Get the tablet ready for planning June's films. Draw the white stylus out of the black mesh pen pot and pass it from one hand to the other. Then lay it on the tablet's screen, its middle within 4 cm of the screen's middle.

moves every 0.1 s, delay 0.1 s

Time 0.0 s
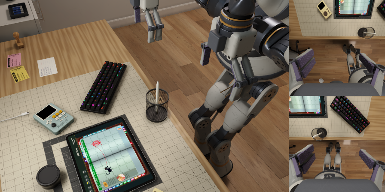C544 R499616443500600500457500590120e505575508 L543603368500600500457500590120e604574362

hold
R501500499498498501500
R502500498496494504500
R504500496493490506500
R507499493490487508460
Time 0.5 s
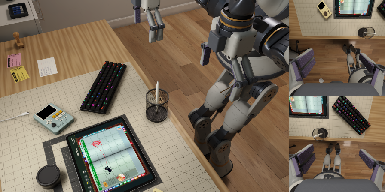C544 R499616442497600496452502588120e505575509 L543603368500600500457500590120e604574362

R509500491489486509460
R510500491489485510460
R510503491489485509462
R511507490489485509500
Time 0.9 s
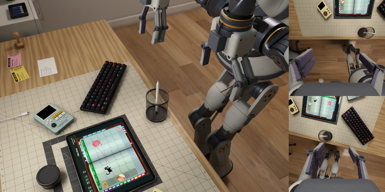C544 R503616439487597480435507576067e505575515 L543603368500600500457500590120e604574362

R511515490489485509500
R511520489489485509500
R511523490489485509500
R511525490489485509500
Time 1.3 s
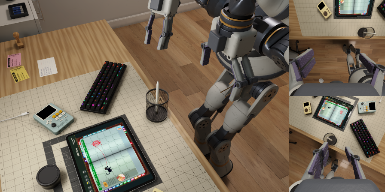C544 R507622435481591463420508560050e503578521 L543603368500600500457500590120e604574362

R510526491489485509500
R510526491488485509500
R509524492488485509500
R507522494489485508500
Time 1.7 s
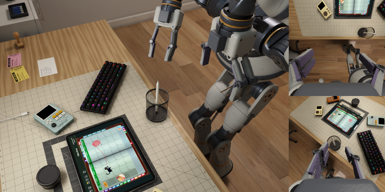C544 R511632431479581445409505542050e499584525 L543603368500600500457500590120e604574362

R504517496491487507500
R502512499493490506500
R501507500495494504500
hold
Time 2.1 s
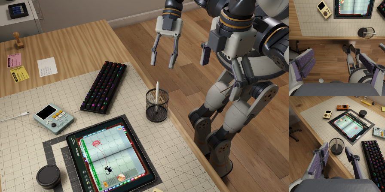C544 R513638430482572433403500526050e496591530 L543603368500600500457500590120e604574362

hold
hold
R498506493
R496514486
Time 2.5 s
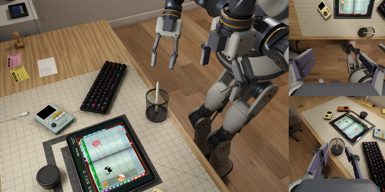C544 R513639430482571431403500525050e496593531 L543603368500600500457500590120e604574362

R494522479
R492526475
R493527474
R494525477500500500460
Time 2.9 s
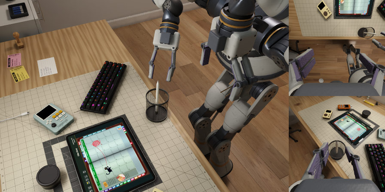C544 R511648421483571432403500525050e494596523 L543603368500600500457500590120e604574362

R495519482500500500460
R496513488499500500460
R498506494
R499502498500500500460
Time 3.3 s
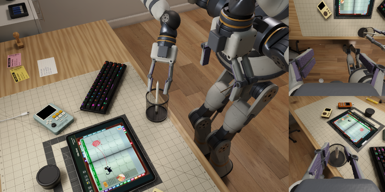C544 R509655415483571432403500525034e492600515 L543603368500600500457500590120e604574362

R500500500500500500477
hold
hold
hold
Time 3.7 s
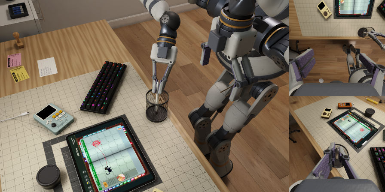C544 R509655415483571431403500525009e492601515 L543603368500600500457500590120e604574362

hold
hold
R500491500e501498500
R500481500
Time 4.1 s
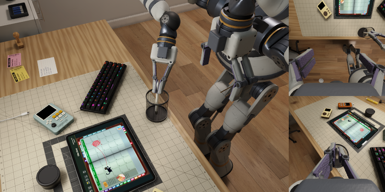C544 R509655415483571431403500525007e492601515 L543603368500600500457500590120e604574362

R500466500
R500457500 L500500500500501501460
R500451500e510474505 L497503501500504503460
R499451498e509478504 L494508501500508505460
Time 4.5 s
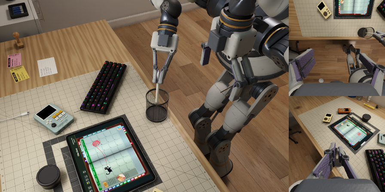C544 R509641415483571431403500525007e494594516 L543603368499600500457500590120e604574362

R497460495498501495500 L489515502501512508500e504514489
R494472490496502490500 L484520503501515511460e504520485
R489486485494504486500 L481524503501517512460e503522485
R486494481492505484500 L479525503501517512460e502523486
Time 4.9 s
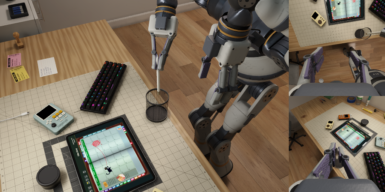C544 R508627412488570430404510526007e497589518 L538609369488599501474496596080e606579358

R485500480492505483500 L479526503501517511500e501526486
R485502479491505482500 L479526504501516512500
R484506479491505482500 L480527504501516512500
R485509479491505482500 L480526504501517512500
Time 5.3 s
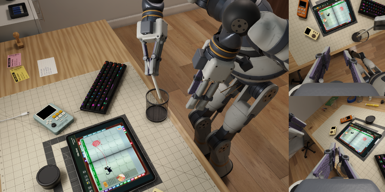C544 R502626404499565424412535531007e494595515 L530620370474596506497493600039e606588353

R485510479492505483500 L480527504501517512500
R485511479492505482500 L479527504501517512500
R485512479492506482500 L479527504501516512500
R485512479492506482500 L480525504501516512500
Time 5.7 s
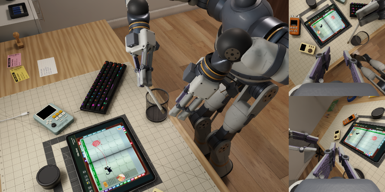C544 R496630396509556418425559531007e492605511 L522630372461591514522494597039e607595350

R485511480492505483500 L482523503501516512500
R487511482492505483500 L485520503501516511500
R490508487493505486500 L489515502501513509500
R493505492495504490500 L492510501501510508500
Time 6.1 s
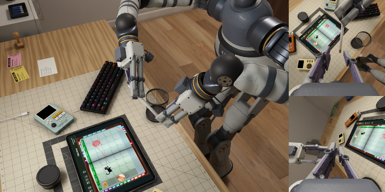C544 R491635388515545412444577530007e491616505 L515639373453585524543498590039e608601348

R496503496497502495500
hold
L500500501
hold
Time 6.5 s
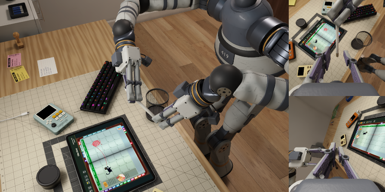C544 R490636386516541410450582528007e491620504 L513641373450582528549500587039e608604348

hold
L497506502
L493511504
L491515505
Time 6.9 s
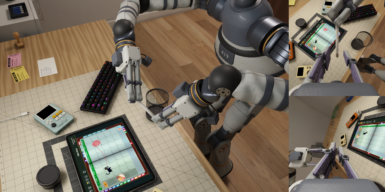C544 R490636386516541410450582528007e491620504 L513642374450582528548500587039e608604348

L492514505500500501500
L494511503
L496507503
L497503501
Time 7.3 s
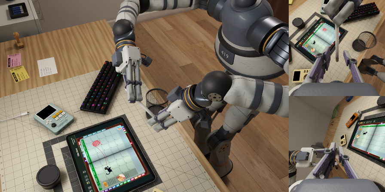C544 R490636386516541410450582528007e491620504 L510647375449582528549500587039e605605348

L499501501
hold
L500500500501500500461
hold
hold
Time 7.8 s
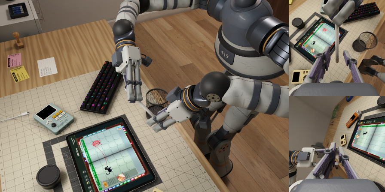C544 R490636386516541410450582528007e491620504 L509648376449581528549500587039e605605348

hold
hold
hold
hold
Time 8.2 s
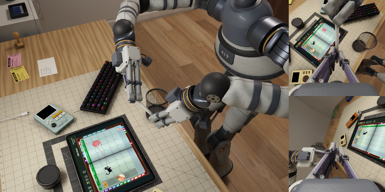C544 R490636386516541410450582528007e491620504 L509648376449581529549499587008e605605348

hold
hold
hold
R500500500500500500532
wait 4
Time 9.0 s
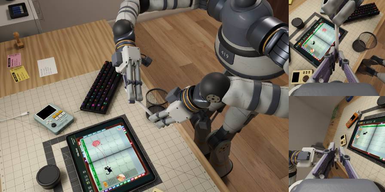C544 R490636386516541410450582528020e491620504 L509648375449581529549499587008e605605348

hold
R500498503
R500496508
R498493516
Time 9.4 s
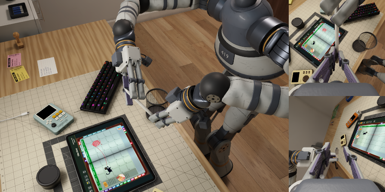C544 R490636386516541410450582528039e491620504 L509648375449581529549499587008e605605348

R496490524
R494486532 L498501499499498498500
R493483539 L493501498497495494500
R492483542 L487505497496492489500
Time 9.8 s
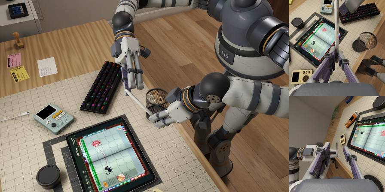C544 R488632395515541410450582528039e490619513 L509648375450582528548499588008e604605348

R492484540 L480510496495490486500
R493488534 L476518494495488485500
R493490528 L475523493495487485500
R494493522 L474527493495487484500
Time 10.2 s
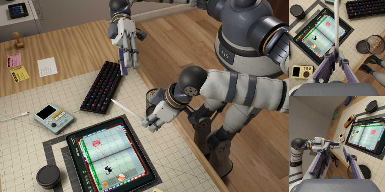C544 R485625410515540410450582528039e490618526 L502651374462591519536496593008e591599352

R496494516 L473529493494487484500
R497496510 L473531493494487485500
R499498505 L475531493494488485500
L478530494494488486500
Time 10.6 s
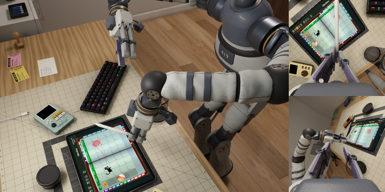C544 R483623417515540410450582528039e491618532 L492663370481598509519495598008e570600362

L481530495494488486500
L486527497495491489500
L492524499497494493500
L496518500498497497500
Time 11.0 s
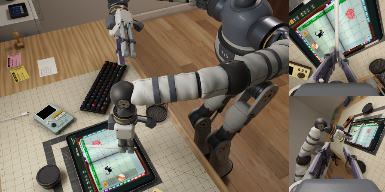C544 R483623418516541410450582528039e491618532 L485674368500600502503498600008e551610378

L498513499
L499507499
hold
hold
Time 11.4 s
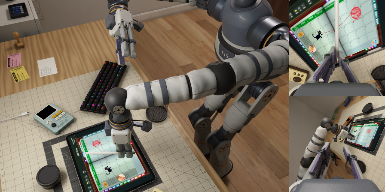C544 R483623418516541410450582528039e491618532 L483679368503600500501500600008e547615383

hold
hold
L500502500
L500503500
L500505500
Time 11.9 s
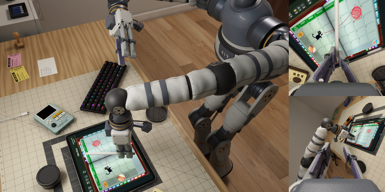C544 R483623418516541410450582528039e491618532 L483680368503600500500500600008e547615383

L500505500
L500505500
L500500500
hold
